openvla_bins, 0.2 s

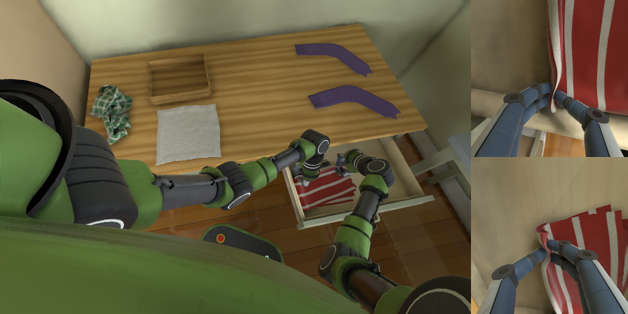R 449 46 946, -3 26 96, 19 95 -25, 0, tips 0 -12 144, 12 4 146, -12 5 146. L 271 77 932, -3 26 96, 19 95 -25, 0, tips 0 14 144, 12 -3 147, -12 -4 146. Base. Head 21 65. Camera 1543, 0 -42 -91

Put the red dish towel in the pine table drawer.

127 124 136 127 128 129 0 128 128 128 128 128 128 128 128 128 127 125 136 127 129 128 0 128 128 128 128 128 128 128 128 128 128 128 128 128 128
